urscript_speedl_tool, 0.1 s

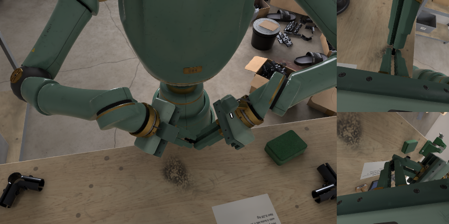R 41 607 391, 69 71 12, 42 -54 73, 9. L 67 623 395, -74 66 -14, -17 1 98, 8. Camera 759, -1 79 61, 100 1 0

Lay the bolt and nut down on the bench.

speedl(in_tool([-0.001, -0.003, 0.003, 0.00, -0.01, 1.06]), a=5) # right
rq_move(255) # right
speedl(in_tool([0.000, 0.000, 0.000, 0.00, 0.00, 0.00]), a=5) # left
rq_move(254) # left
